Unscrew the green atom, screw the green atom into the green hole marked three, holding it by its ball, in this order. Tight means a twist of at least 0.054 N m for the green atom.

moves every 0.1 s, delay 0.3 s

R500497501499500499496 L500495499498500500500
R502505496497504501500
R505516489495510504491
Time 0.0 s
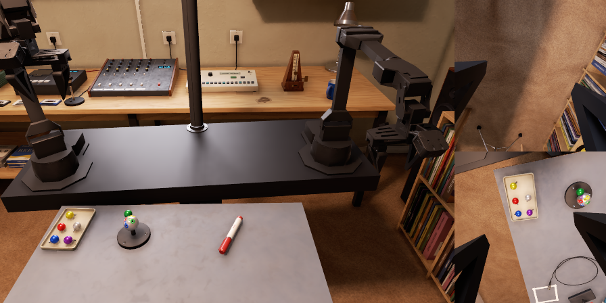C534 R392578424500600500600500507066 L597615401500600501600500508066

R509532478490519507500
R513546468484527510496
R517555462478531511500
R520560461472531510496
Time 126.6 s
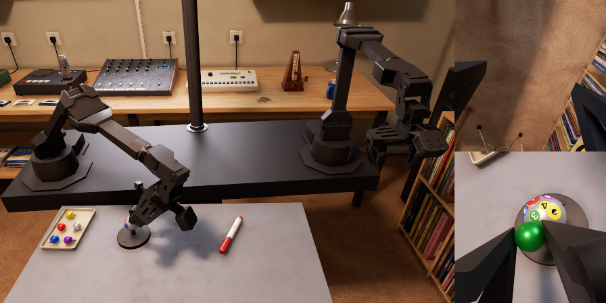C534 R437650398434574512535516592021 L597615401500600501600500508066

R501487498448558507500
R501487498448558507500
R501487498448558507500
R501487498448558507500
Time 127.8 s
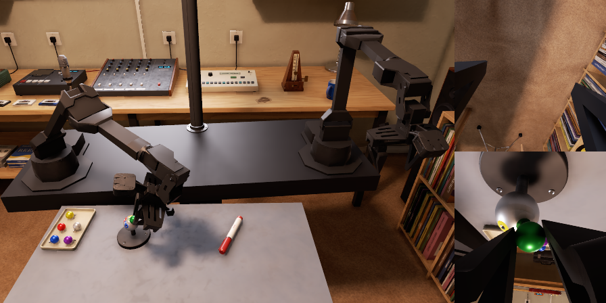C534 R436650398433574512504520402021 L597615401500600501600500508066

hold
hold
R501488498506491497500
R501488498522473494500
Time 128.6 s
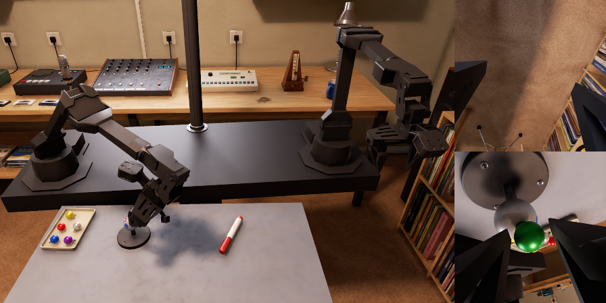C534 R436650398433574512473491404031 L597615401500600501600500508066

R501488498550442489500
R501488498550442489500
R501489498550442489500
R501489498550443489500
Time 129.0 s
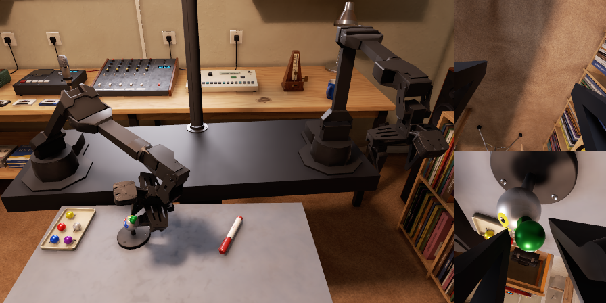C534 R436650398433574512530541414031 L597615401500600501600500508066

R501488498550443489500
R501488498550442489500
R501489498550442488500
R502489498550442488500
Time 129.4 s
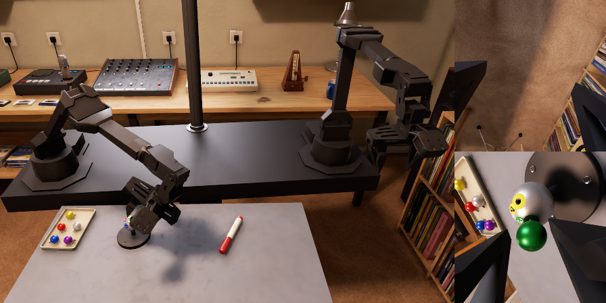C534 R436650398433573512572568484031 L597615401500600501600500508066

R502489498549443488500
R502489498550442488500
R502489498550442488500
R502489498550442488500
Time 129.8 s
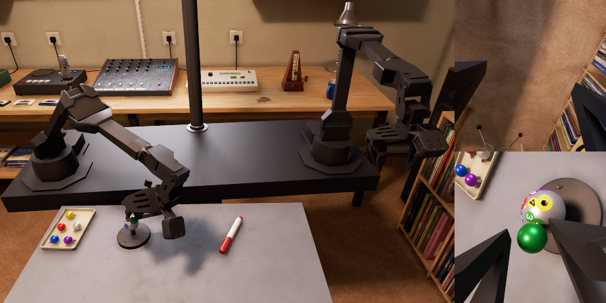C534 R436650398433573512555538574031 L597615401500600501600500508066

R502489498549443488500
R502489498549443488500
R502489498550442488500
R502489498550442488500
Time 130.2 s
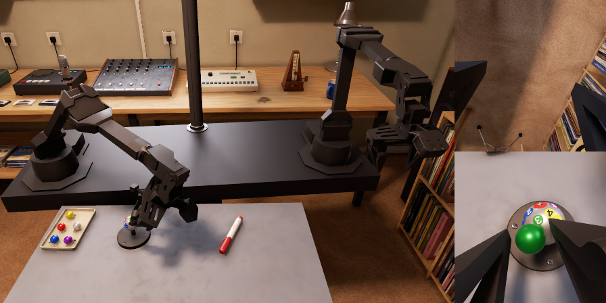C534 R436650398433573512497481598031 L597615401500600501600500508066

R502489498550442488500
R502489498550442488500
R501489498550442488500
R501489498550442488500
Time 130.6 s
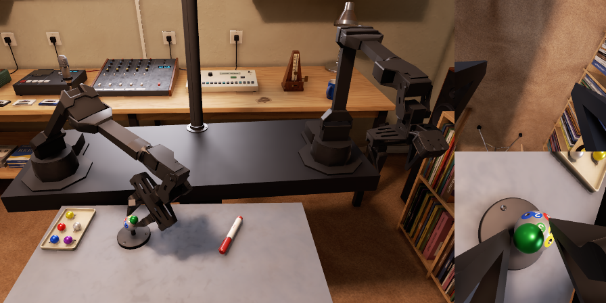C534 R436650398433573512446441560031 L597615401500600501600500508066

R501489498541452490500
R501489498526469492500
hold
hold
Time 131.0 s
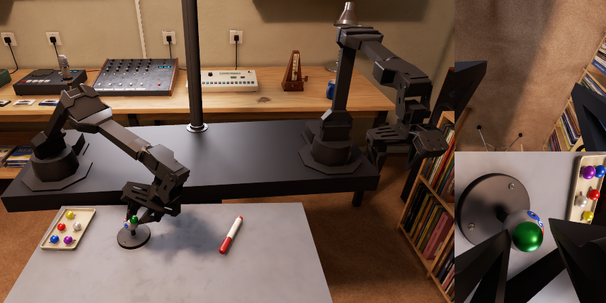C534 R436650398433573512428440466031 L597615401500600501600500508066

R500491499500498498500
R499493499499499498495
R499494499499499499500
R500493499499499498495
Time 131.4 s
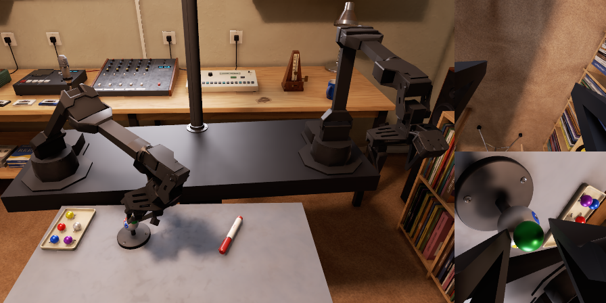C534 R436650398433573512438455436031 L597615401500600501600500508066

hold
R500491499499500498495
hold
R500491498496503499495
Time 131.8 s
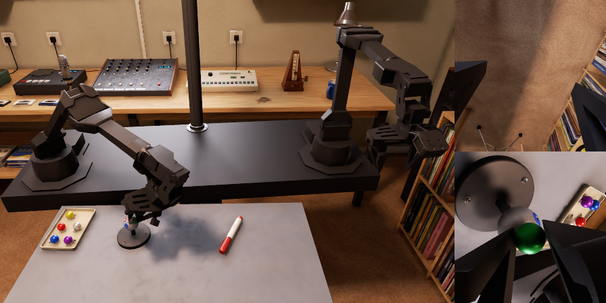C534 R436650398433573512439455435022 L597615401500600501600500508066

R501490498482518501504
R501489498467535504500
R501489498454549506500
R501489498449555507500
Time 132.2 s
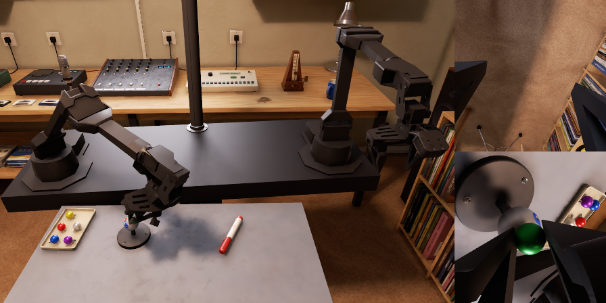C534 R436650398433573512438454436021 L597615401500600501600500508066

R501489497448556507500
R501489497447557507500
R501489497447557507500
R501489497447557507500
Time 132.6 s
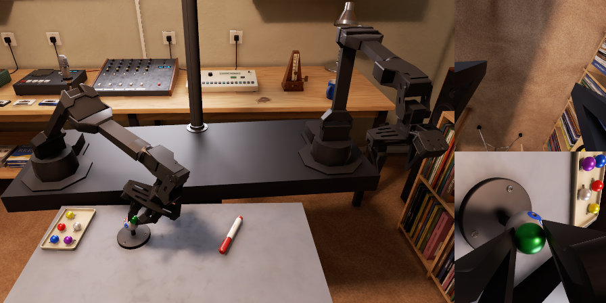C534 R436650399433573512426432501021 L597615401500600501600500508066

R501488497447557507500
R501488498447557507500
R501488498447557507500
R501488498447557507500
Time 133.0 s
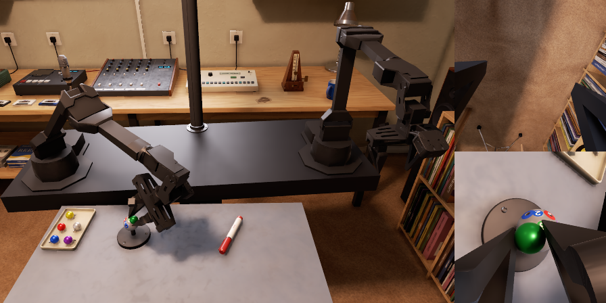C534 R436651399433573512452445568021 L597615401500600501600500508066

R501488498447557507500
R501488498448557507500
R501488498448557507500
R501489498448557507500
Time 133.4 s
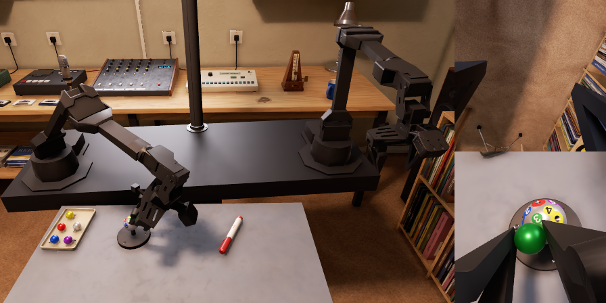C534 R436651398433573512512495599021 L597615401500600501600500508066

R501489498448557507500
R500489498448557507500
R500489498447557507500
R501488498447557507500
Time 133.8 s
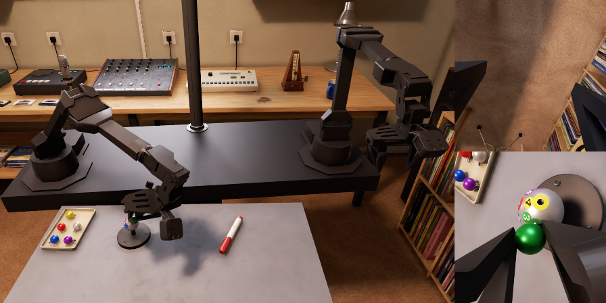C534 R436650398433573512567553551021 L597615401500600501600500508066

R501489498447557507500
R501489498447557507500
R501489498447557507500
R501489499447557507500
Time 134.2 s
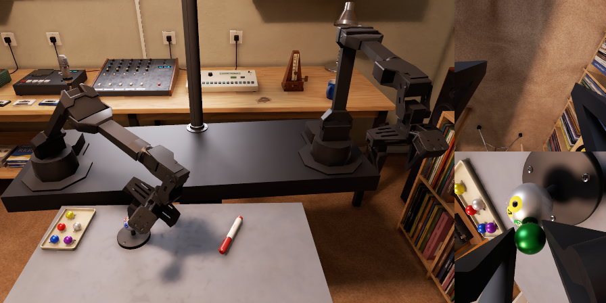C534 R436650398433573512568567469021 L597615401500600501600500508066

R501489499447557507500
R501489499449555507500
R501489499459545505500
R501489499470532503510
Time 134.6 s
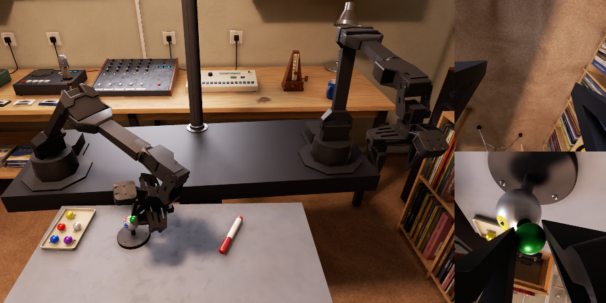C534 R436650398433573512520534408021 L597615401500600501600500508066

R501489498483518501500
hold
hold
hold
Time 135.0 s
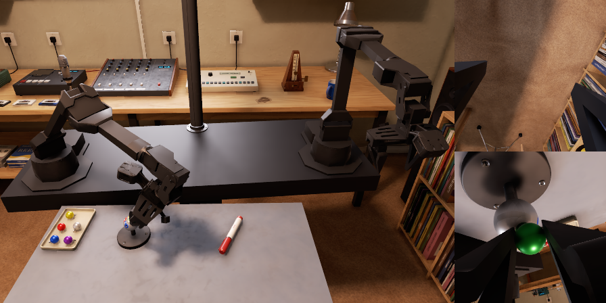C534 R436650398433573512473491404021 L597615401500600501600500508066

R501489498
R501489498500498497500
R501489498514483495500
R501489498530465492500
R501489498543451490500
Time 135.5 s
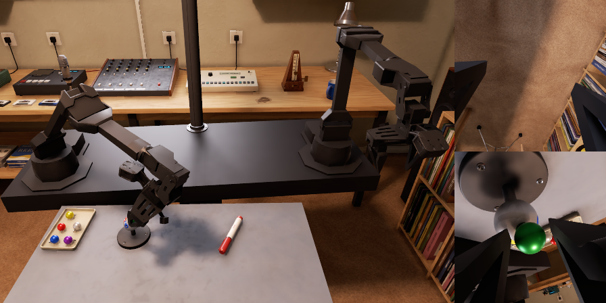C534 R436650398433573512469488406031 L597615401500600501600500508066

R501489498548445489500
R501488498550443489500
R501488498550442489500
R501489498550442489500
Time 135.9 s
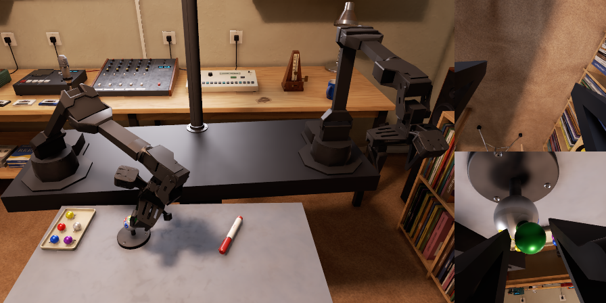C534 R436650398433573512491508401031 L597615401500600501600500508066

R501489498550443489500
R502489498550443489500
R502489498550442489500
R502489498550442489500
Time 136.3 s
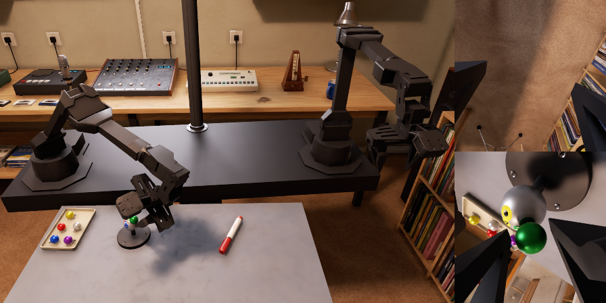C534 R436650398433573512556561444031 L597615401500600501600500508066

R501489498551442489500
R502489498550443489500
R502489498550443489500
R502489498550443489500
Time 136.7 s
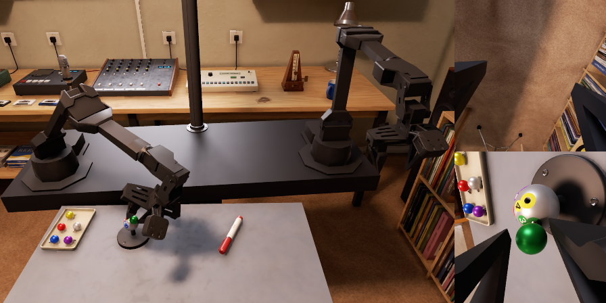C534 R436650398433573512573562528031 L597615401500600501600500508066

R502489498551442489500
R502489498551442489500
R502489498551442489500
R502489498550443488500
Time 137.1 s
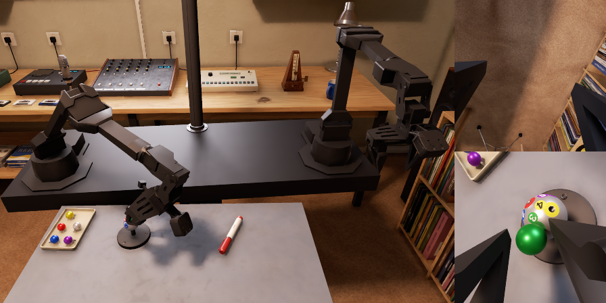C534 R436650398433573512536518591031 L597615401500600501600500508066

R502489498550443488500
R502489498550442488500
R502489498551442488500
R502489498551442488500
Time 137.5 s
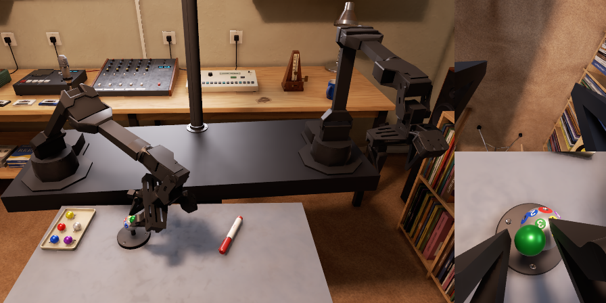C534 R436650398433573512473460588031 L597615401500600501600500508066

R502489498550443489500
R502489498550443489500
R501489498547446489500
R501489498534460491500
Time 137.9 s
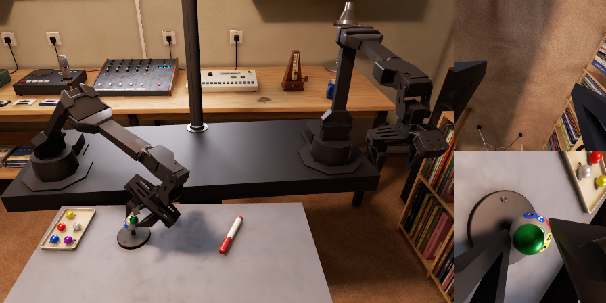C534 R436650398433573512429432519031 L597615401500600501600500508066

hold
R502489498506491496500
hold
hold
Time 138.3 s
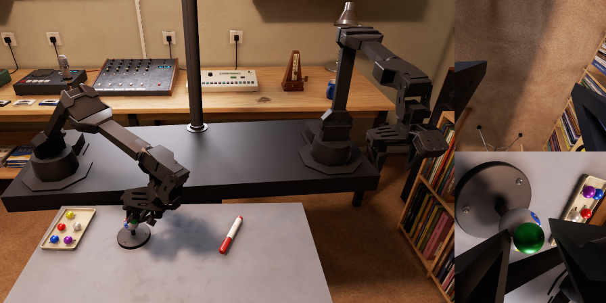C534 R436650398433573512435450442031 L597615401500600501600500508066

R501489498499500498495
hold
R501489498498500498495
hold
